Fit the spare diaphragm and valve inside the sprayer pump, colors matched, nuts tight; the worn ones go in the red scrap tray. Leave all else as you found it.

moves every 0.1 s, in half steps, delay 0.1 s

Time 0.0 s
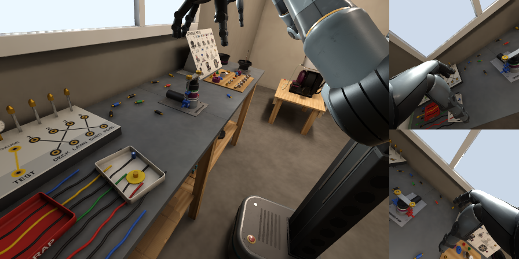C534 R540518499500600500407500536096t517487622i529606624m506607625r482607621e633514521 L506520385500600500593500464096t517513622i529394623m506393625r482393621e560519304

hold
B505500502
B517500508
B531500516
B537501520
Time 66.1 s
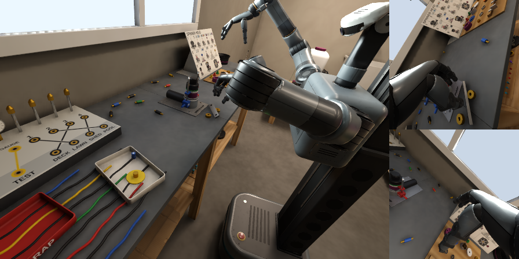C534 R555538520500600500405500531096t517487622i529606623m506607625r482607621e649540526 L541593456469595497539510409046t517484624i526422625m506422625r487460567e534538350

L502526499
L500514500500502500500
L500504500
hold
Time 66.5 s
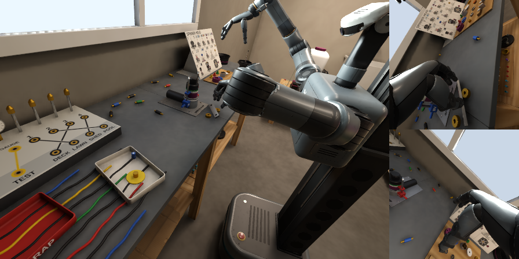C534 R555538520500600500405500531096t517487622i529606623m506607625r482607621e649540526 L541597456468595498535510407046t517484624i526422625m506422625r487460567e533540350

hold
Lt500501500i500498500
Lt500507501i501492501m500510495
Lt500517501i502482501m500525480
L500500500t500524499i502477499m500532461
Lt501521497i502481497m500521462
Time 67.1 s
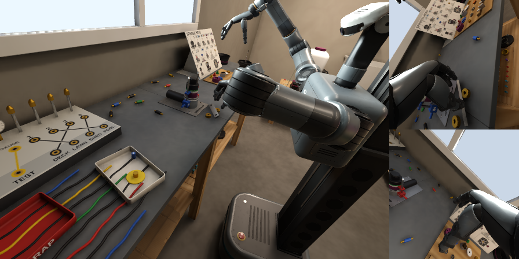C534 R555538520500600500405500531096t517487622i529606623m506607625r482607621e649540526 L541597456468595498535510407055t516496625i528409627m506441612r487460567e533540350

Lm500510474
Lt500506498m500502487
hold
Lm500500496
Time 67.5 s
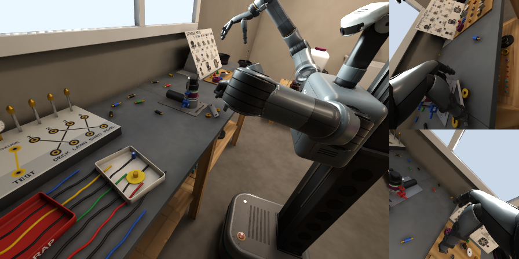C534 R555538520500600500405500531096t517487622i529606623m506607625r482607621e649540526 L541597456468595498535510407070t517512622i529396624m506456577r487460567e533540350

hold
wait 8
L500504500t500489502i500505501
L500508500t500483502i499510501
L500508500t500483501i499511500
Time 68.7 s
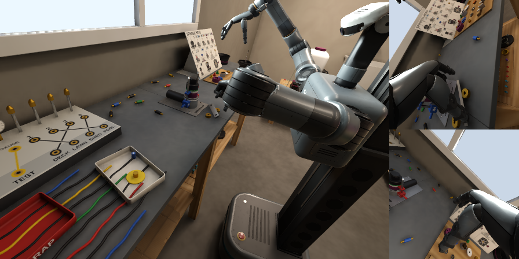C534 R555538520500600500405500531096t517487622i529606623m506607625r482607621e649540526 L541598456468595498535510407064t517508623i528400625m506456575r487460567e533540350

L500508500t500487500i499508499
L500508500t500488500i499508499
L500510500t500486500i499511500
L500510500t500486500i499512500
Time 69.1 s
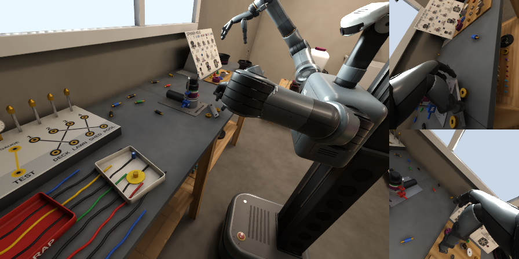C534 R555538520500600500405500531096t517487622i529606623m506607625r482607621e649540526 L541600457468595498535510407039t517490623i527412625m506456575r487460567e533541350

L500508500i499512500
L501508502t500499500i499511500
L500508500t500501500i500505500
L499514498t500500501i500504500e501500502
